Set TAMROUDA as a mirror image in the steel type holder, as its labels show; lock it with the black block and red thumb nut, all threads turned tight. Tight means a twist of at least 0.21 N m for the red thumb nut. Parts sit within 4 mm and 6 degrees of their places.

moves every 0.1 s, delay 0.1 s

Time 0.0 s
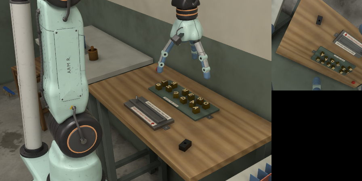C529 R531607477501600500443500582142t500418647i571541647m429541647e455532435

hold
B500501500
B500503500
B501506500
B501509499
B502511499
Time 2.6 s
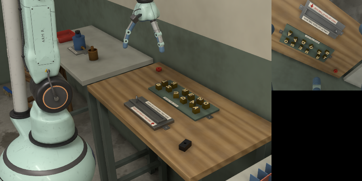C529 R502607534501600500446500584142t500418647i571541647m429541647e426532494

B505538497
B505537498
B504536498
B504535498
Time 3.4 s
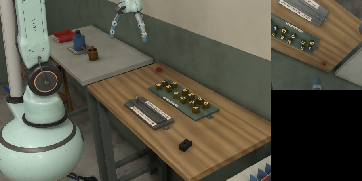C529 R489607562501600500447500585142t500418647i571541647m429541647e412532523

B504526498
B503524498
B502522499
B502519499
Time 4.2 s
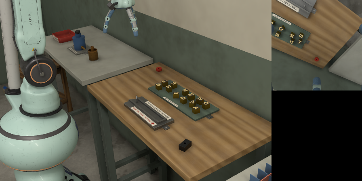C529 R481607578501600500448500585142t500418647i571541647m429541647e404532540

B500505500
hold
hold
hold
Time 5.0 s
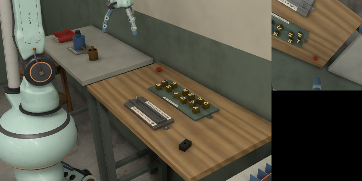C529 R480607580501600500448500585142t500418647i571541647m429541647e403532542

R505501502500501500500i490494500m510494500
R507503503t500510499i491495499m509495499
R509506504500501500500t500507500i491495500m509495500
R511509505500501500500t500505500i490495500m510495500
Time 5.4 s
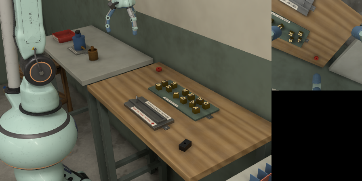C529 R483608581501600500449500586119t500432647i559534647m442534647e406533544

R512512505500501500500t500505500i490494500m510494500
R511514505500502500500t500506500i490494500m510494500
R511515505t500508500i490494500m510494500
R511515505t500508500i490494500m510494500
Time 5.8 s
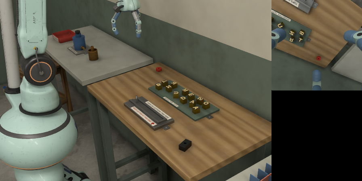C529 R488613583500600500451500587097t500439647i547527647m453527647e412534547

R511514505500501500500t500508500i490494500m510494500
R511515505500502500500t500508500i490494500m510494500
R511515505t500509500i489494500m511494500
R511515504500501499500t500510500i489494500m511494500
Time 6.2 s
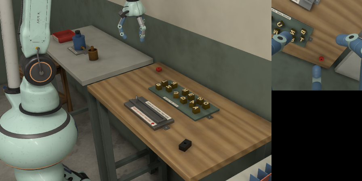C529 R492619585500600500452500588075t500448647i537521647m463521647e416535549

R511515504500502499500t500512500i489494500m511494500
R510515505t500512500i495497500m505497500
R511515505500501500500t500512500i495497500m505497500
R511514505500501500500t500512500
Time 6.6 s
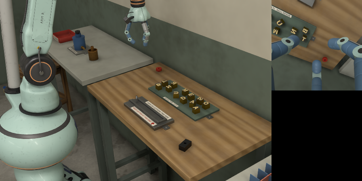C529 R497626587500600500454500589048t500461647i525515647m475515647e422537552

R511514505500502500500t500504499i493496498m507496498
R511515505t500513495i482489491m518489491
R511515505501501500500t500504499i496498498m504498498
R511515505501502500500t500510497i492495496m508495496
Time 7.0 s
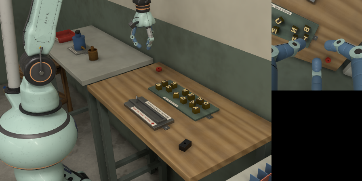C529 R502633590500600500456500590021t500476644i513508643m487508643e430540555

R511514505t500497503i510506505m490506505
R511514505500501499500i509505504m491505504
R511515505500501499500
R511515505500502500500
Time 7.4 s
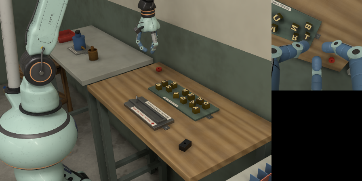C529 R507639592500600500458500591031t500475646i520511646m480511646e435543558

R511515505
R511515504500501500500
R510514504500501500500
R510515505500502500500
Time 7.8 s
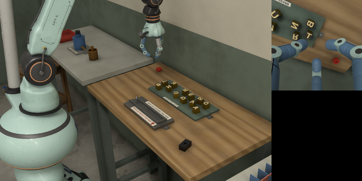C529 R511645594500600500459500591035t500474647i522513647m478513647e440546560

R511515505
R512515505500501499500
R511514505500501499500
R510514505500501500500
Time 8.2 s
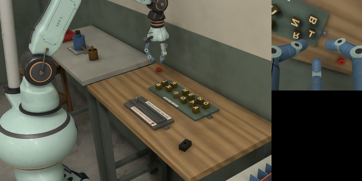C529 R516652597500600500461500592035t500474647i522513647m478513647e447551564

R509515504500501500500
R508515503500501500500
R506513502
R503511501500501500500
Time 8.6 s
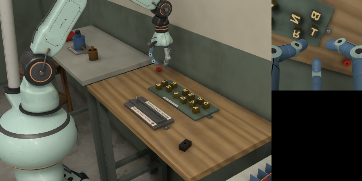C529 R520659598500600500463500593035t500474647i522513647m478513647e452555566

R501507501
R500504500
R500502500
R500501500
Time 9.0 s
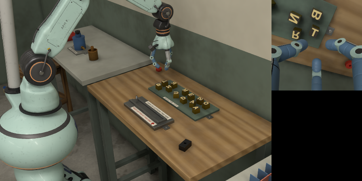C529 R521661599500600500464500593035t500474647i522513647m478513647e453556566

hold
hold
R500508498500498499500
R501517495500496499500
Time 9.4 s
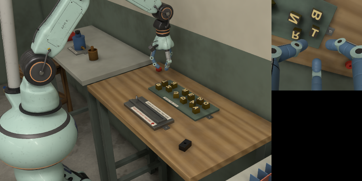C529 R521663598500600500462500593035t500474647i522513647m478513647e453556566

R501524493500495500500
R502525493501495500500
R501520494501496500500
R500513497
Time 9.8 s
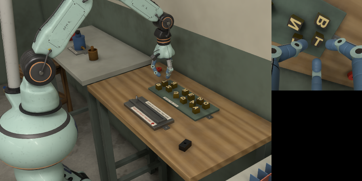C529 R521673596500600501456500590035t500474647i522513647m478513647e457560567

hold
R500502500
hold
R500500500
hold
R500501501
R501503501499499500500
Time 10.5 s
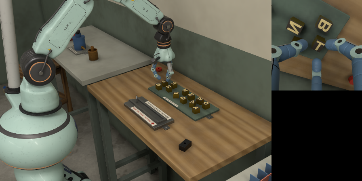C529 R521674595500600501456499590035t500474647i522513647m478513647e457560567

R501507500
R500510500
R500510500
R500510500
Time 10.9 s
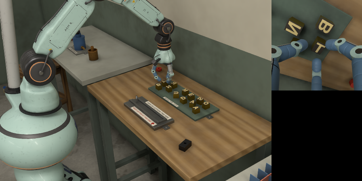C529 R522677596500600500455500589035t500474647i522513647m478513647e459562568

R500508500
R500505500
hold
hold
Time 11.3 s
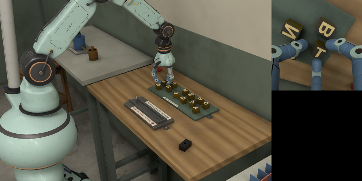C529 R522680596500600500455500589035t500474647i522513647m478513647e460563568

Rt500506500i496497500m504498500
hold
Rt500506500i495497500m505497500
Rt500506500i498499500m505497500
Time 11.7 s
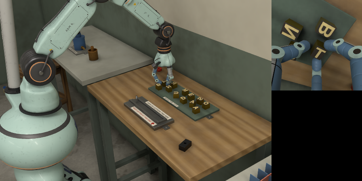C529 R522680596500600500455500589027t500480647i520511647m480511647e460563568

Rt500506500i499501500m500500499
Rt500506499m500501499
Rt500506499i499501499
Rt500505500
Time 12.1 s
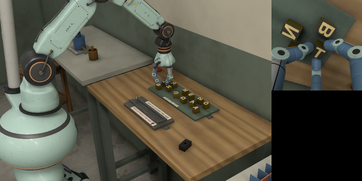C529 R522680596500600500455500589024t500486647i520511647m480511647e460563568

Rt500500499i497498499m502499499
Rt500502498i492495497m507496497
Rt500504497i489494496m510494496
Ri491495496m509495497
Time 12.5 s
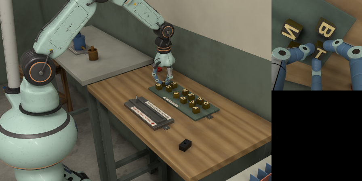C529 R522680596500600500455500589020t500488646i518509646m481510646e460563568

Rm508497497
hold
Ri491497497
R500499500
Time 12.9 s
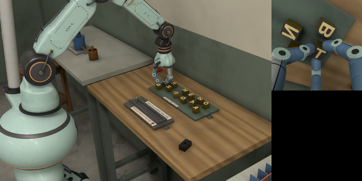C529 R522680596500600500455500589019t500488646i518509646m481510646e460563568

R500494500
R500487500
R500478499500501500500
R500473498500503500500
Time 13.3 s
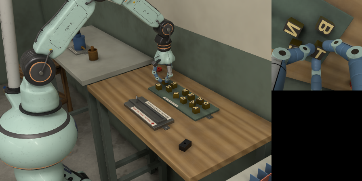C529 R522675596500600500456500590019t500488646i518509647m481510646e458561567

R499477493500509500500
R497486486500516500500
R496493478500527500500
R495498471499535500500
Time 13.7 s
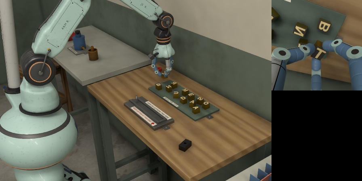C529 R521668590501600500478500598019t500488645i518509647m481510646e454556563

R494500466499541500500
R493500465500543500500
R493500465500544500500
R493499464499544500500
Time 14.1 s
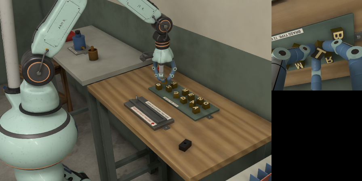C529 R518668575500600500541500591019t500488645i518509647m481510646e452552557

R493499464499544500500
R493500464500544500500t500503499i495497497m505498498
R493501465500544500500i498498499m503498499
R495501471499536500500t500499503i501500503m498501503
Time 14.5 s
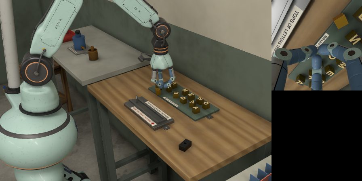C529 R516668559500600500589500546004t500493644i509506643m489507643e450549551

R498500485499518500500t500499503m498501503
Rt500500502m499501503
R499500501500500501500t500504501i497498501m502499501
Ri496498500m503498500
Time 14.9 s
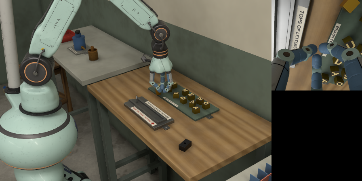C529 R515668555500600499595500531006t500493646i511506647m487507646e449549550

Ri496498500m504497500
Rt500498500i499500500m502499500
R500500502t500482499i511506499m491505500
R500500504500499500500t500479500i515508499m487508500
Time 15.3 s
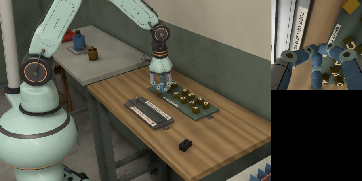C529 R515668555499600499595501532007t500491647i510506647m489506646e449549550

R500500509500496500500t500482499
R500500515500494500500
R500500519500493500500
R500500522501492500500
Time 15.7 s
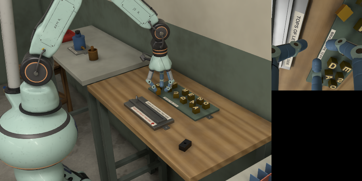C529 R515668561499600499592501539037t500473646i523513646m477513647e449550552

R500500523501492500500m499500500
R500500524500492499500
R500500522500492499500
R500500519501493500500
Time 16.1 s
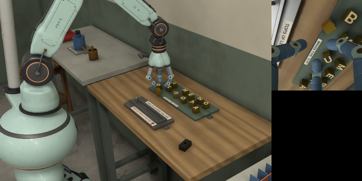C529 R514668571500600500587500550038t500473646i524514646m477513647e449550556

R500500514501494500500
R500500509500496500500
R500500505
hold
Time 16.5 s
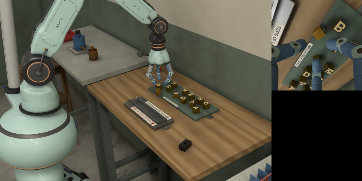C529 R514668576500600500584500555038t500473646i524514646m477513647e449551557

hold
hold
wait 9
R499500501500497500500m501499500
R498501502500493500500t500503499i495497498m506497498
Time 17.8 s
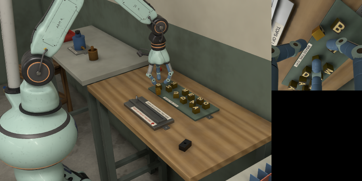C529 R514668576500600500583500555038t500473646i524514646m477513647e449551557

R496503504500488500500t500503500i497499500m502499500
R495507506500485500500t500502500i497498499m503498499
R495511506500486500500t500501501i500500501m499501501
R497513504500490500500t500502500i497498500m504498499
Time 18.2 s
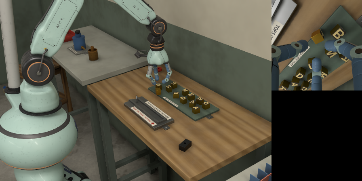C529 R513670578500600500572500570032t500475646i520512646m480512646e450551559

R498510502500495500500t500499501i501501501m499501501
R499507501t500500501i501500500
hold
R500501500t500501500i501500500
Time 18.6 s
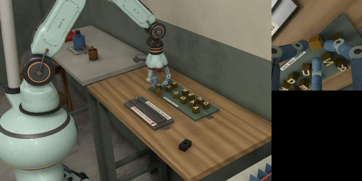C529 R512674579500600500567500574032t500475647i520512646m480512647e451552559

hold
hold
R500502500
R500504499
R500507499501499500500
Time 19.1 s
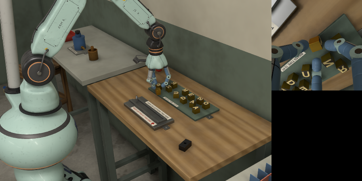C529 R512675578500600500567500574032t500476647i521512646m479512647e452553560

R500510500
R500512500500500500500
R500512500
R500508500
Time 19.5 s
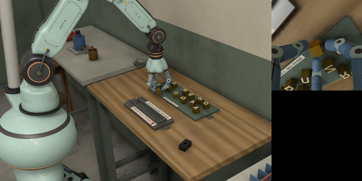C529 R512679578500600500566500575032t500476647i521512646m479512647e453554560

R500505500
hold
hold
Rt500506500i496498501m505497500
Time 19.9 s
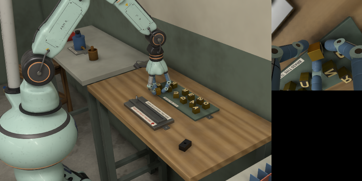C529 R512681578500600500566500575032t500476647i521512646m479512647e455556560

hold
Rt500506500i496498500m505497500
Rt500506500i495497500m505497500
Rt500501499i495497499m501499499
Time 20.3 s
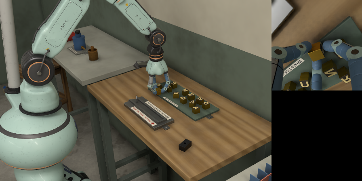C529 R512681578500600500566500575022t500482647i517510647m483511648e455556560

Ri495497500
Rt500506498i496498498m506495497
Rt500511496i492496495m512492494
Rt500514495i488494493m517490492
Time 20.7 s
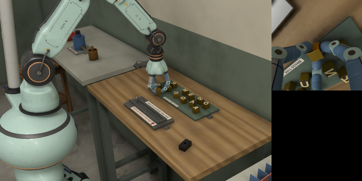C529 R512681578500600500566500575019t500483647i514508647m484510647e455556560

Rm517489491
hold
Rm514488492
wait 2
R500495500
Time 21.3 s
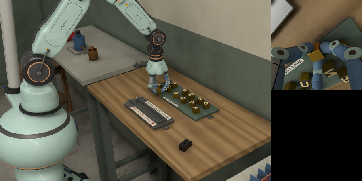C529 R512681578500600500566500575017t500485647i514508646m485511647e455556560

R500488500
R500479500
R499474501500498500500
R495479501500493500500
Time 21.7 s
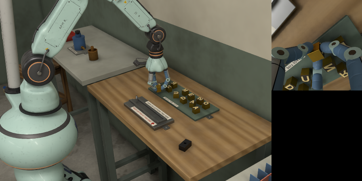C529 R512675578500600500566500575017t500484647i514508646m484511647e450552559

R490487502500488501500
R484493504500479501500i488495494m514487492
R477498505500470500500
R473500506500465500500
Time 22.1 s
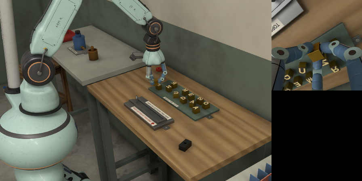C529 R506670580500600500545500589017t500484647i513508646m484511647e445548558

R470500507500462500500
R469499507500459500500
R468499507500459501500
R468500507500460501500
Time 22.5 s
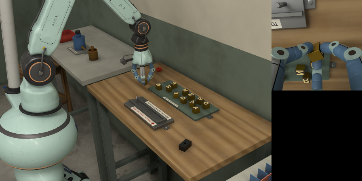C529 R493670582500600500489500599017t500484647i513508646m484510647e437544558

R468500507501459501500
R469499508501459501500
R469500507500459500500
R469503507500459500500
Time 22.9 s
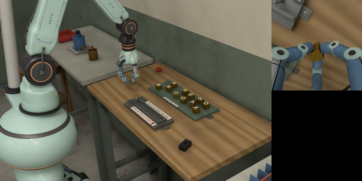C529 R479670585500600500434500575017t500484647i513508646m484510647e430540558

R469505507500461501500t499512494i489496495m515487491
R473510506500466501500
R478513505501471501500
R485512503501481501500
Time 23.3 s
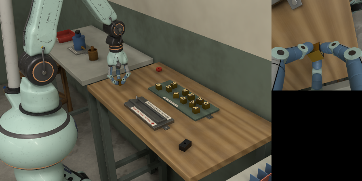C529 R467673588500600499404500528017t500485647i513508646m484510647e427540559

R491508502500489500500
R497503501498495501500
R500500501496498503500
R502499502494500506500t499511494i491496495
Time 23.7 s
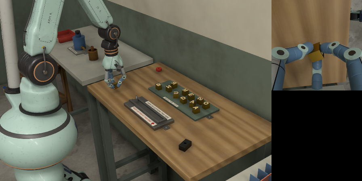C529 R463676588498600498401499513017t500485647i513508646m484510647e428541561

R503499503491501509500
R504499504487500511500
R504500505485500513500
R504502505485500513500
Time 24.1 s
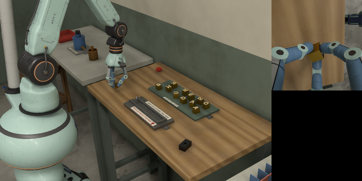C529 R464676589485597482402488514017t500484646i513508646m483510647e436546568

R504503505486500513500
R504504505486500513500
R504505505485500513500t499511495i492496496
R505506505485500513500
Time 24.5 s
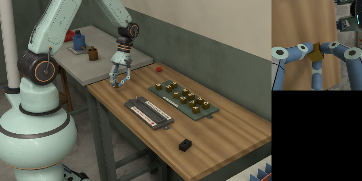C529 R465677591467586461406472519017t500484646i513508646m483510647e446558579

R505506504485500513500t499511495
R504508504485500513500t499511495
R503509504485500513500t499512495m516487490
R503509504487500512500t499512495
